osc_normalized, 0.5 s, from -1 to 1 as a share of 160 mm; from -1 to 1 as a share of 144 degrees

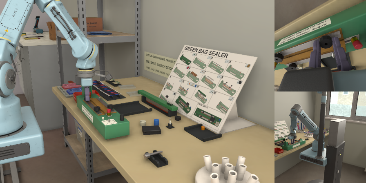R 389 67 80, 0 0 -100, 22 98 0, 23. Base. Camera 79 -977 417, 44 85 -28, 89 -46 0

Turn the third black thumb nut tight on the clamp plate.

[-0.001, -0.002, 0.000, 0.000, 0.000, -0.003, -0.05, 0.000, 0.000, 0.000]
